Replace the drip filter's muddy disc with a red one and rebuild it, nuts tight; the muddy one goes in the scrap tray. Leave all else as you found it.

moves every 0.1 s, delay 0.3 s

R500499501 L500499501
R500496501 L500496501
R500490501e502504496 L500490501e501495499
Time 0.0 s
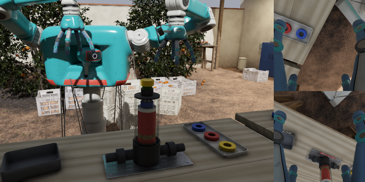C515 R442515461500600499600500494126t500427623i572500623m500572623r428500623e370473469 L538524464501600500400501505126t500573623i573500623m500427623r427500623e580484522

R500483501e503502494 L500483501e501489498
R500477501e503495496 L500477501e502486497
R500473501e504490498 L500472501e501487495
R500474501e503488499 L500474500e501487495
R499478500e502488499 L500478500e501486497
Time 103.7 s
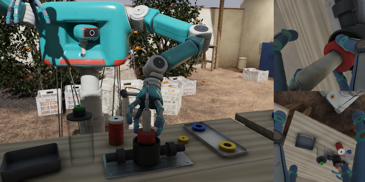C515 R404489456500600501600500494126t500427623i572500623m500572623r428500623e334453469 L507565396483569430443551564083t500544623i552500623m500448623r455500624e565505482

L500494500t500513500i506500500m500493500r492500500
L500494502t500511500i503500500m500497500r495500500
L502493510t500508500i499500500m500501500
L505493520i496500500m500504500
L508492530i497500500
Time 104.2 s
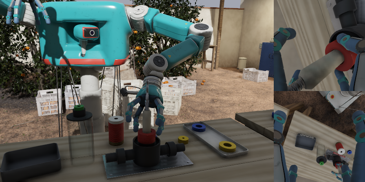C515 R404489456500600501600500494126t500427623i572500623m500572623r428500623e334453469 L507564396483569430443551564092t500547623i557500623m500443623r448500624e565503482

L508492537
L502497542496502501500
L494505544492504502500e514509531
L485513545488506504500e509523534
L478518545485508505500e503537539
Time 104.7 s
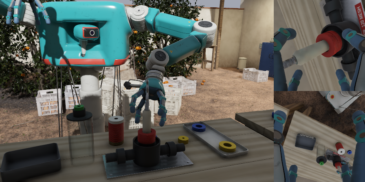C515 R404489456500600501600500494126t500427623i572500623m500572623r428500623e334453469 L510561408483569430443551564098t500555623i556500623m500444623r445500624e572500490

L475521545484509505500e498545544
L475522542485508505500e492546547
L476525536487506505500e486545546
L479525527489504504500e481540539
L483521516493502503500
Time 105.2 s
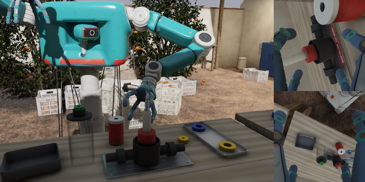C515 R404489456500600501600500494126t500427623i572500623m500572623r428500623e334453469 L501569433469551420447561559098t500555623i556500623m500444623r445500624e575514510

L489514506496501502500
L494507501
hold
hold
hold
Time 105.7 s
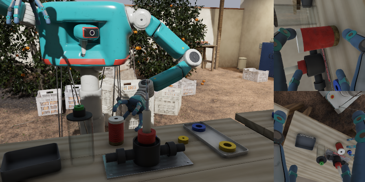C515 R404489456500600501600500494126t500427623i572500623m500572623r428500623e334453469 L490581445460535415446566552098t500555623i556500623m500444623r445500624e567533528

hold
hold
L500498499
hold
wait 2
L496500493
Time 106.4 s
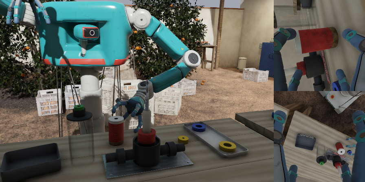C515 R404489456500600500600500494126t500427623i572500623m500572623r428500623e334453469 L489581445460534415446566552098t500555623i556500623m500444623r445500624e566534528

L492501484499500500500
L489501480
L489500480
L490500481
L491501482e493503479
L492501484e494501481
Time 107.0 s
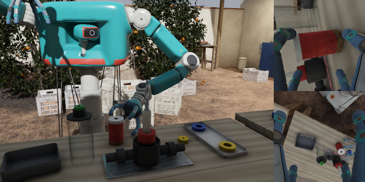C515 R404489456500600501600500494126t500427623i572500623m500572623r428500623e334453469 L486582439460534415446567552098t500555623i556500623m500444623r445500624e563537523

L493500486e494502486
L496499492e496501493
Le499500498
hold
hold
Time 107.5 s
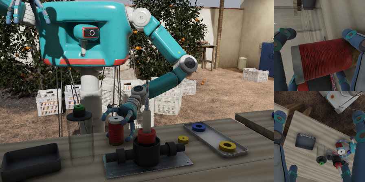C515 R404489456500600501600500494126t500427623i572500623m500572623r428500623e334453469 L482583429460534415446567552098t500555623i556500623m500444623r445500624e559539514

Lt500491500r508500499
Lt500489500r513500499
Lt500491500
hold
Lt500497500r505500500
Lt500494499r508500500
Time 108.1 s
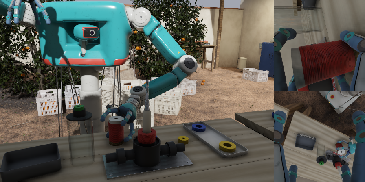C515 R404489456500600501600500494126t500427623i572500623m500572623r428500623e334453469 L481583429460534415446567552091t500549623i556500623m500444623r451500623e559539513

Lt500491498r511500500
Lt500489498r512500500
Lr514500499
Lr516500498
hold
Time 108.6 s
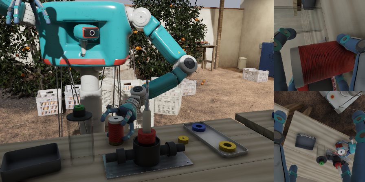C515 R404489456500600501600500494126t500427623i572500623m500572623r428500623e334453469 L481583429460534415446567552087t500544623i556500623m500444623r457500623e559539513

hold
L500493501
L500488501
L500485500
L501482499
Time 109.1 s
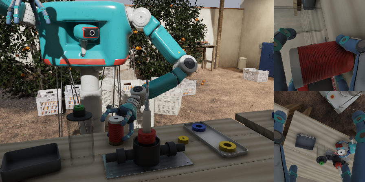C515 R404489456500600501600500494126t500427623i572500623m500572623r428500623e334453469 L481583429460534415446567552086t500543622i556500623m500444623r457500624e558539513

L503474497
L507466494500499499500
L511458489500498499500e516473482
L514452486500497500500e517467481
L516449486500496500500e516465483
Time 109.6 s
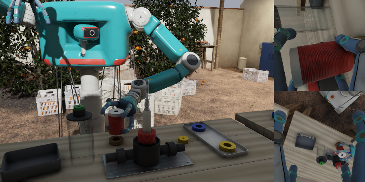C515 R404489456500600501600500494126t500427623i572500623m500572623r428500623e334453469 L482574428460534415446567552086t500543622i556500623m500444623r457500624e562534510

L516448487499496499500e514464485
L515449488499496499500e513464487
L515449488499496500500e511463489
L516450486500496499500
L516453484500495499500
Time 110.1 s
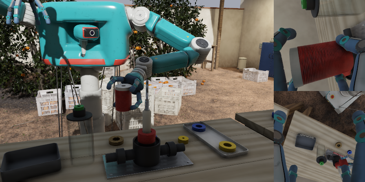C515 R404489456500600501600500494126t500427623i572500623m500572623r428500623e334453469 L490548421466534412444567548086t500543622i556500623m500444623r457500624e571516501

L517460481499495499500
L517469477499496500500
L517479475499497500500
L516488476500497499500e499488494
L513497480e498493494
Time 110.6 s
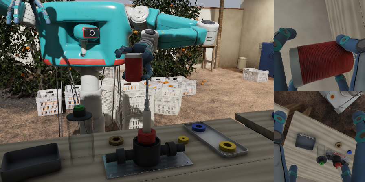C515 R404489456500600501600500494126t500427623i572500623m500572623r428500623e334453469 L499523412474534409441568542086t500543622i556500623m500444623r458500624e575497496

L508505486500499500500
L504516493499499500500
L502524499
L500530501
L499530501
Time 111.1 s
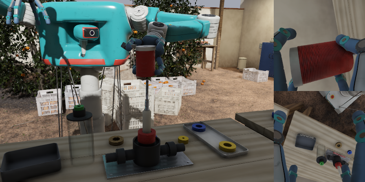C515 R404489456500600501600500494126t500427623i572500623m500572623r428500623e334453469 L507519399478534408439569540086t500543622i556500623m500444623r458500624e575493493

L500525501
L500518501
L499509501e498505500
L500501501
hold
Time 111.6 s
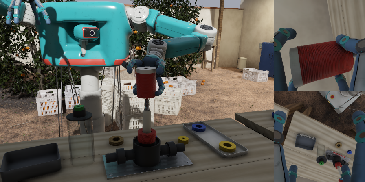C515 R404489456500600501600500494126t500427623i572500623m500572623r428500623e334453469 L507534399479533408439569539086t500543622i556500623m500444623r458500624e573505494

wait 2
L500498501
hold
L500498502
hold
L500498501
hold
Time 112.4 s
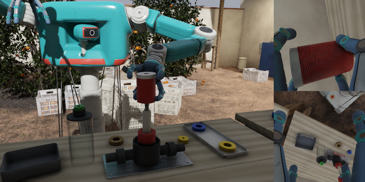C515 R404489456500600501600500494126t500427623i572500623m500572623r428500623e334453469 L507537399479533408439569539086t500543622i556500623m500444623r458500624e572506495

hold
L501502501
L502506501
L501510501
L500512501
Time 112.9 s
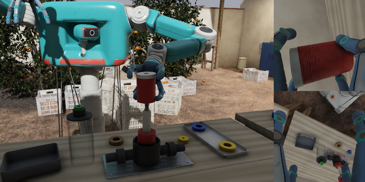C515 R404489456500600501600500494126t500427623i572500623m500572623r428500623e334453469 L507537399479533408439569539086t500543622i556500623m500444623r458500624e572506495

L499513500500500501500
L500514500
L500518501
L500521501e495513502
L500520501e495511501
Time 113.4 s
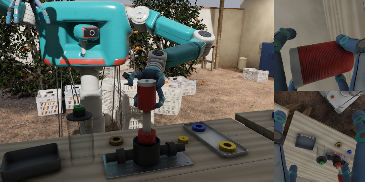C515 R404489456500600501600500494126t500427623i572500623m500572623r428500623e334453469 L507543399479533408439569539086t500543622i556500623m500444623r458500624e571511496

L500516500e495512502
L499516501
L500516501
L500513500
L500509500
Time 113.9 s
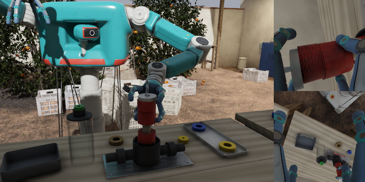C515 R404489456500600501600500494126t500427623i572500623m500572623r428500623e334453469 L508554399479533408439569539086t500543622i556500623m500444623r457500624e569518497

hold
hold
hold
hold
Lt500501501r501500499
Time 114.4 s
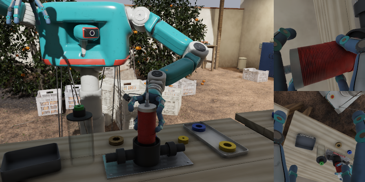C515 R404489456500600501600500494126t500427623i572500623m500572623r428500623e334453469 L508561399479533408439569539086t500543622i556500623m500444623r457500624e566523499

Lt500501500r501500500
L500497501i501500500m500499500r499500500
L500496501t500501499i503500500m500497500r499500500
L500496500t500502500i504500500m500496500r498500500
L500496500t500503500r497500500
L500495501i500500499m500500499
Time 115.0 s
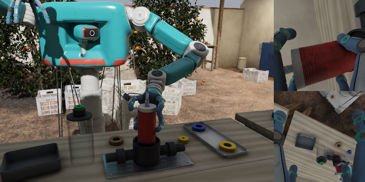C515 R404489456500600501600500494126t500427623i572500623m500572623r428500623e334453469 L507561399479533408439569539088t500546623i556500623m500444623r455500624e566523499

L500494503t500503500i497500500m500503500r497500500
L502493512t500504500i495500500m500505500r494500499
L506492524i495500500m500505500
L508491535502500498500e517484520
L509492541506500496500t500501501e520473516
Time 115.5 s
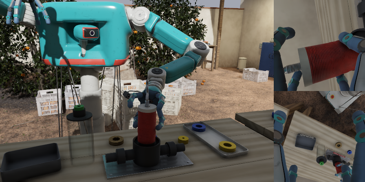C515 R404489456500600501600500494126t500427623i572500623m500572623r428500623e334453469 L508558400479533408439569539093t500549622i557500623m500443623r452500624e567521499

L507502535517502489500
L505514526528504481500
L505520520533507478500
L505523519535511479500
L505523519536514480500
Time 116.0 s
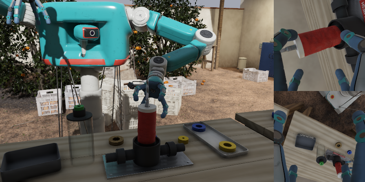C515 R404489457500600500600500494126t500427623i572500623m500572623r428500623e334453469 L511557417481546413445568548092t500552623i553500623m500447623r447500623e576509505

L503524520538515484500
L503525519539515489500
L501522515533512494500
L500518510523508497500
L500511506513504499500
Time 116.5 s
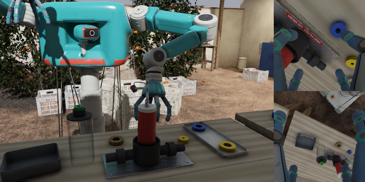C515 R404489456500600500600500494126t500427623i572500623m500572623r428500623e334453469 L515573429497596471485529595092t500552623i553500623m500447623r447500623e571494487

L500503503
hold
hold
L500509501t500498500i497500500m500503500r503500500
L500520501t500490500i488500500m500511500r511500500
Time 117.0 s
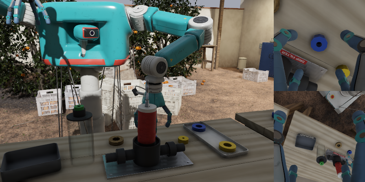C515 R404489456500600501600500494126t500427623i572500623m500572623r428500623e334453469 L516580433500600500496500600092t500552623i553500623m500447623r447500623e564497478

L500524500t500489499i487500500m500512500r512500500
L500522500i487500500m500512500r512500500
L500516501t500495500i488500500m500512500r512500500
L500510501t500491500i488500500m500512500r512500500
Lt500489500i488500500m500512500r512500500
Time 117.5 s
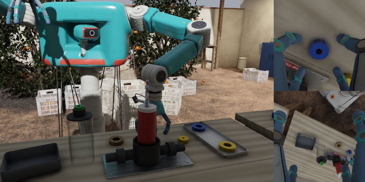C515 R404489456500600501600500494126t500427623i572500623m500572623r428500623e334453469 L516587433500600500495500600077t500545623i545500623m500454623r454500623e562501478

Lt500488500i488500500m500512500r512500500
Lt500488500i488500500m500512500r512500500
L500499500t500489500i495500500m500507500r505500500
Lt500495500i495500500m500505500r506500500
Lt500495500i499500500m500501500r501500500
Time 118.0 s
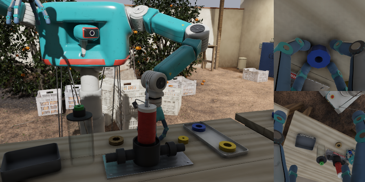C515 R404489456500600501600500494126t500427623i572500623m500572623r428500623e334453469 L516593433500600500496500600048t500532623i529500623m500470623r470500623e561504478

Lt500494498i489500496m500511496r512500496
Lt500481489i471500483m500529483r529500483
Lt500472481i459500469m500541469r541500469
Lt500473483i462500472m500538472r538500472
L500494501t500474483m500538472r538500472
L500488501t500473482i461500470m500540469r539500469
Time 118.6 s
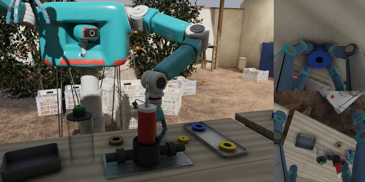C515 R404489456500600501600500494126t500427623i572500623m500572623r428500623e334453469 L516593433500600500495500600030t500521622i522500622m500478623r478500623e561504477

L500478499500496500500i461500469r540500469e504486499
L501469497500490500500e505481499
L502459493500481500500t500472481i460500468m500540468r540500468
L503449489500471500500
L504443486500462499500
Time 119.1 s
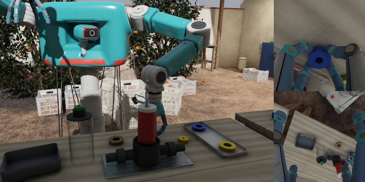C515 R404489456500600501600500494126t500427623i572500623m500572623r428500623e334453469 L516586433500600500491500600029t500521622i521500622m500479622r479500622e562501477

L504441486501457499500
L503441486501454500500
L502441485500451500500e498474495
L499444484500450499500
L496448481500449499500
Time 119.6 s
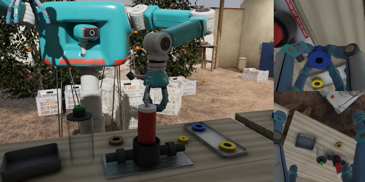C515 R404489456500600501600500494126t500427623i572500623m500572623r428500623e334453469 L517561427500600500438500579029t500520622i521500622m500479622r479500622e565488478

L491454475500450499500
L487460468501451500500
L484470464500455500500
L483484465500462499500
L487498474500473499500
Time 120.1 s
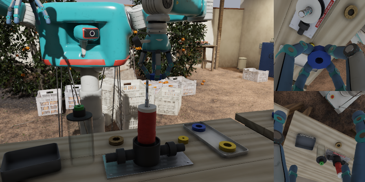C515 R404489456500600500600500494126t500427623i572500623m500572623r428500623e334453469 L516531416500600500400500495029t500520622i521500622m500479622r479500622e561477472

L493507487500486500500
L499508497499495500500
L501504501
hold
hold
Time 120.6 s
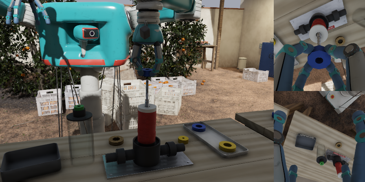C515 R404489456500600501600500494126t500427623i572500623m500572623r428500623e334453469 L508525400500600501421500439029t500520622i521500622m500479622r479500622e547476461

L499502501
L499505501e500500500
L499505501
L500503501i460499468m500541467r540499468
L500503501
L500502501
